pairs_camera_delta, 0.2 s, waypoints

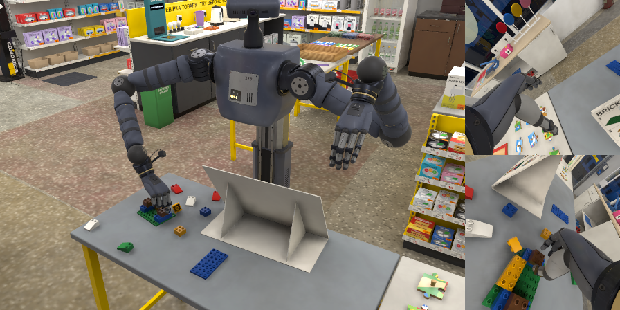R -266 199 1498, 0 91 42, 75 28 -60, 24, tips 15 20 125, 15 74 125, 7 43 74, -10 41 65, -22 40 59. L 285 -3 1016, 2 89 45, 56 -38 73, 96, tips 15 12 123, 21 -106 124, 4 -106 125, -13 -107 122, -28 -104 102. Base. Camera 907, -2 -89 -45

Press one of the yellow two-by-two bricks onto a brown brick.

R: position x=+0 y=+0 z=+0 grip=+4 thumb thumb_x=+0 thumb_y=-4 thumb_z=+0 index index_x=+0 index_y=+3 index_z=+0 middle middle_x=+0 middle_y=+0 middle_z=+0 ring ring_x=+0 ring_y=-1 ring_z=+0 little little_x=+1 little_y=+0 little_z=+1 | L: position x=+0 y=+0 z=+0 | base forward=+0 left=+0 turn_left=+0.0
